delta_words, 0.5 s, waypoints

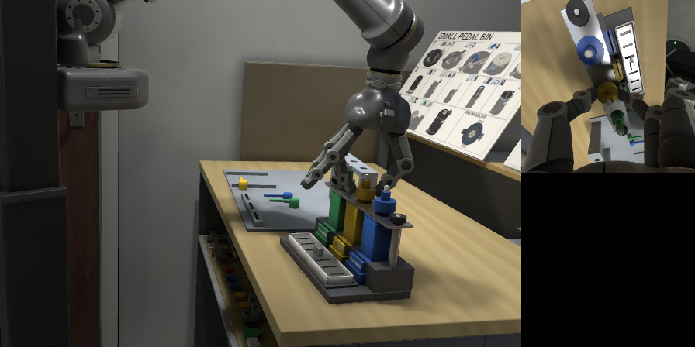R 208 252 979, -5 100 1, -99 -5 9, 31, tips 0 -29 175, 30 106 172, 0 25 178, -30 99 175. Base. Camera 1234, 2 24 97, 100 -6 0

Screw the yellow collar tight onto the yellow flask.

R left 1 up 1 cw 1 open 4t500498500i500501500m500503500r500500500 B500500499
